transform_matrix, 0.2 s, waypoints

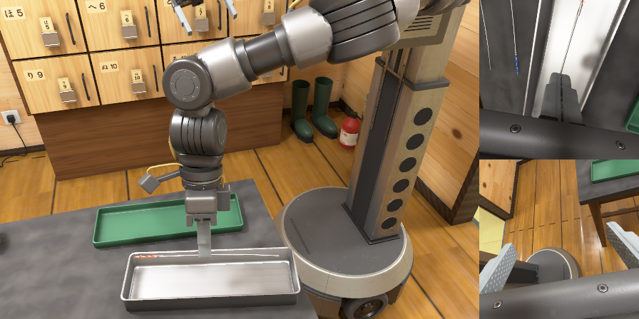R 481 -25 294, -24 75 -62, 97 13 -21, 110. L 615 498 86, 8 32 -95, -20 -92 -32, 0. Camera 677 951 627, -21 -77 -61, -96 27 0
right matrix: 0.079 0.969 -0.236 0.481 0.647 0.130 0.752 -0.025 0.759 -0.212 -0.616 0.294; gripper: 0.110
left matrix: 0.977 -0.200 0.077 0.615 -0.214 -0.925 0.315 0.498 0.008 -0.324 -0.946 0.086; gripper: 0.000

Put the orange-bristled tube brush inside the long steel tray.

right matrix: 0.079 0.969 -0.236 0.481 0.647 0.130 0.752 -0.026 0.759 -0.212 -0.616 0.294
left matrix: 0.976 -0.203 0.082 0.612 -0.218 -0.919 0.328 0.509 0.009 -0.338 -0.941 0.081
